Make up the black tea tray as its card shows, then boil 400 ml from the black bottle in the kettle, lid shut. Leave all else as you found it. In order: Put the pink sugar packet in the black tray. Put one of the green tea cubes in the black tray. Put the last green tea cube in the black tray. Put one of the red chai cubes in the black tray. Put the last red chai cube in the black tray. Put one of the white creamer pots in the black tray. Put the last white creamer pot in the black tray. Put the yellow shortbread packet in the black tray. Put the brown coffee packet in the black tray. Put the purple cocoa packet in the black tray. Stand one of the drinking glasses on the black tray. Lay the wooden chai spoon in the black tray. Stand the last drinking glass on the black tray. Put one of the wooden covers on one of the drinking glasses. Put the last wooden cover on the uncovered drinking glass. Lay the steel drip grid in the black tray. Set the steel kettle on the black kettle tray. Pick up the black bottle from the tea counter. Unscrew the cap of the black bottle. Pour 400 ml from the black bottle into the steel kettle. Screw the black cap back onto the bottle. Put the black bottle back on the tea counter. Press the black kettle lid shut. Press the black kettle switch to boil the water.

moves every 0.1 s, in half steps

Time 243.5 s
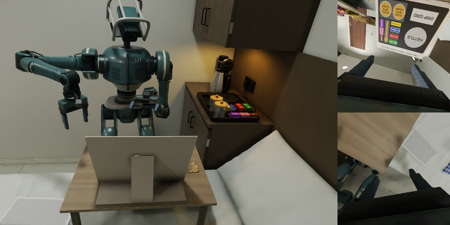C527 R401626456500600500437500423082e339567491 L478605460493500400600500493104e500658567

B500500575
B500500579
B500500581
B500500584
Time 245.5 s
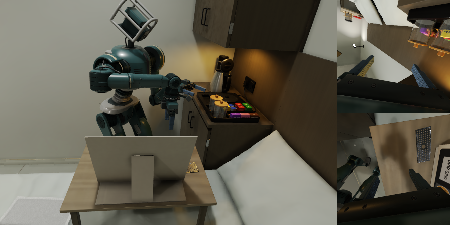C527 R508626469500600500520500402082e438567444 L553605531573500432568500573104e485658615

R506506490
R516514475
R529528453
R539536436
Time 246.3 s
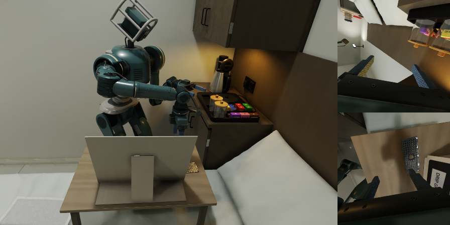C527 R519636452499600500520501402082e445572445 L553605531573501432568500573104e485658615

R524522458
R533530446
R532530448
R526524458
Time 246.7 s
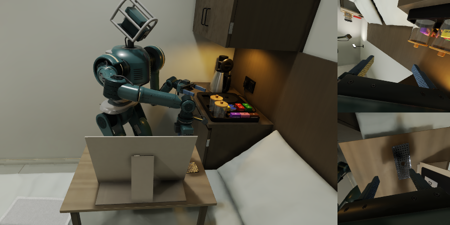C527 R524641442499600501520501402082e451575446 L553605531573501432568500573104e485658615

R522520465
R520524468
R516526473
R510526483
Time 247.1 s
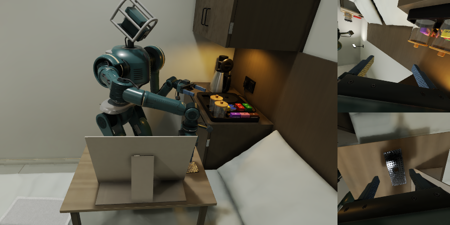C527 R529646436499600501520501402082e456579448 L553605531573501432568500573104e485658615

R506516492
hold
hold
hold
hold
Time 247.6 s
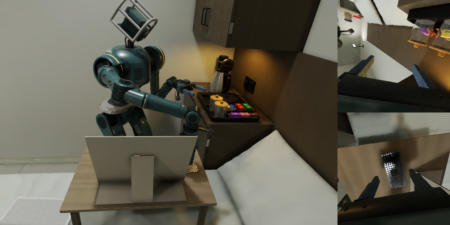C527 R529648435500600500520500402082e458580449 L553605531573500432568500573104e485658615

R500510500
R502520499
R502536501
R504548501499500498500
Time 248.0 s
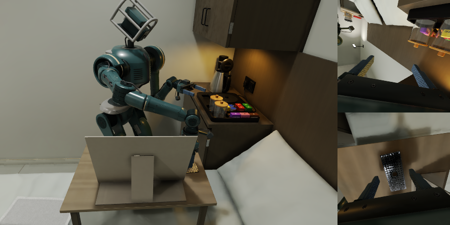C527 R530652435500600500520500402082e458582449 L553605531573500432568500573104e485658615

R502556501
R500552500
R500540500e510510506
R500526500e507504504
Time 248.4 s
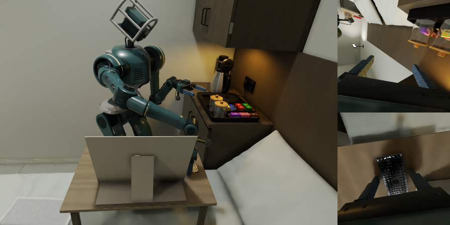C527 R530664435500600500520500402082e460586450 L553605531573500432568500573104e485658615

Re502504501
R500504500
hold
R500500500500500500478
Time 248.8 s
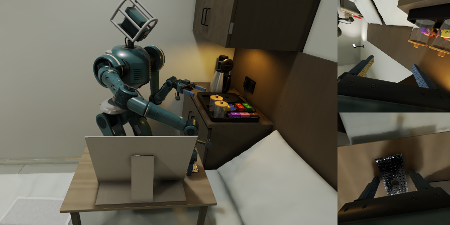C527 R530665435500600500520500402082e460587451 L553605531573500432568500573104e485658615

hold
hold
hold
hold
hold
R500500500500500500496
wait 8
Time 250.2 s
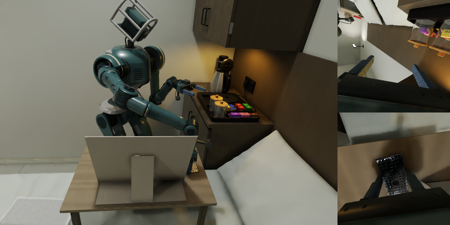C527 R530665435500600500520500402063e460587451 L553605531573500432568500573104e485658615

R502486499
R501468502
R497440511500498500500
R492420523500494500500
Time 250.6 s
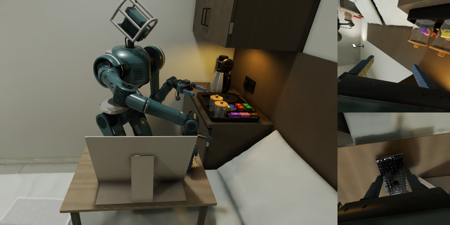C527 R530656436501600500521500402063e459584450 L553605531573500432568500573104e485658615

R482410548500486500500
R472416574501478502500
R468424585501474502500
R470432582501476502500
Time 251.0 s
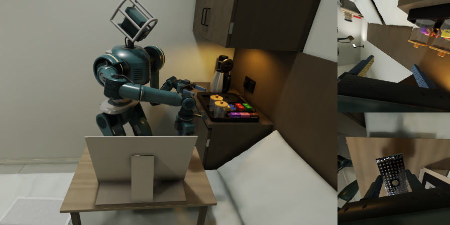C527 R524639451501600499536499407063e451574446 L553605531573500432568500573104e485658615

R477450564502480501500
R484466543502486501500
R487474537501488502500
R486468541500488500500
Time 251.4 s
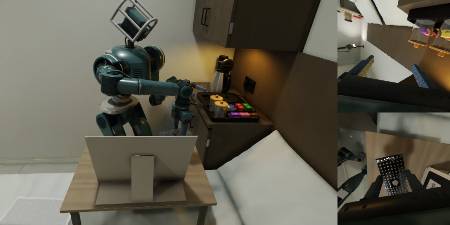C527 R521632460500600500545500411063e448570446 L553605531573500432568500573104e485658615

R480452559500484500500e492472502
R474438575500480500500e493464504
R470434582500478500500e495466505
R472442574502480501500e500472506
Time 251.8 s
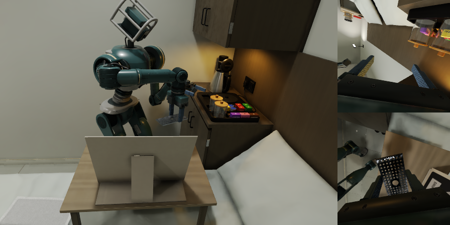C527 R515619476501600499558499418063e446564446 L553605531573500432568500573104e485658615

R479456555502486501500
R488474534501492502500
R496488516
R499496504
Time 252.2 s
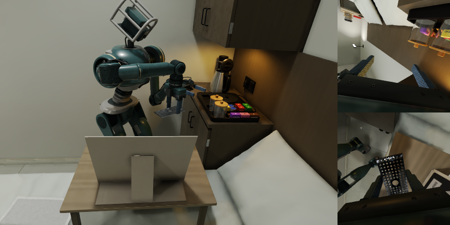C527 R513614482500600500562500422063e447561447 L553605531573500432568500573104e485658615

hold
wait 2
B500500503
R500500500 B500500509
B500500519
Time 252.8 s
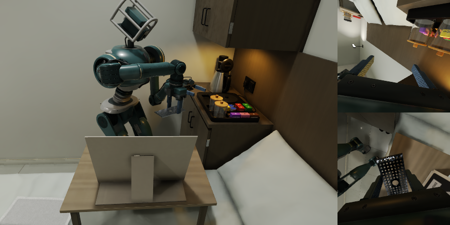C527 R513614483500600500563500422063e448561447 L553605532574500432568500574104e485658615

B501500529
B501500539
B501500548
B501500556
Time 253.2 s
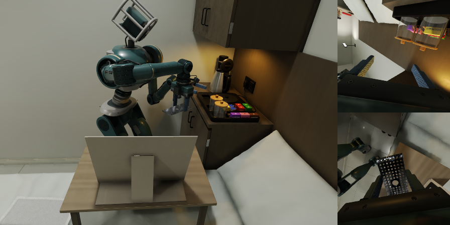C527 R523614491500600500571500430063e462561449 L558605545581501441559500581104e480658620

B501500563
B501500569
B501501575
B502501578
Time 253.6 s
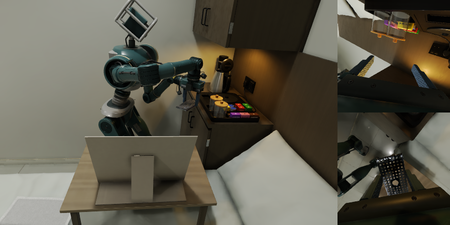C527 R537614506500600500582500443063e487561456 L561605565590500456544500590104e471658627

B502500582
B502500583
B501500583
B501501582
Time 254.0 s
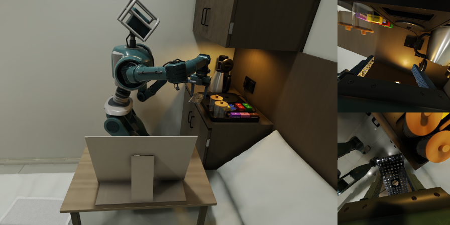C527 R552614534500600500594500466063e515561470 L561605598598501481519500598104e459658633

B501500581
B502500577
B502500573
R500500500502500499500 B501501567
